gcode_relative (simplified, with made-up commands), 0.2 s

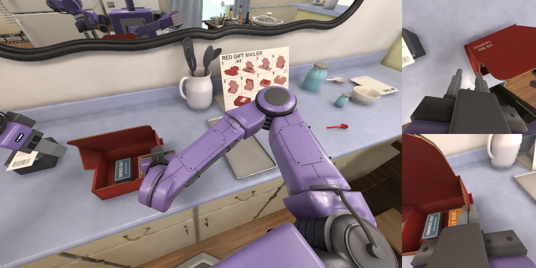R 475 -40 133, 88 -13 -45, -15 -99 -2, 6. L 513 217 230, 27 -22 -94, -63 -77 0, 33. Base. Camera 123 -33 554, 63 -29 -72, -42 -91 0

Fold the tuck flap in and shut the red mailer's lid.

T1 G91 G1 X0.0 Y0.0 Z0.0 A0.0 B0.0 C0.0 S0.0
T2 G91 G1 X8.5 Y-10.2 Z13.4 A1.4 B3.5 C-7.5 S38.7
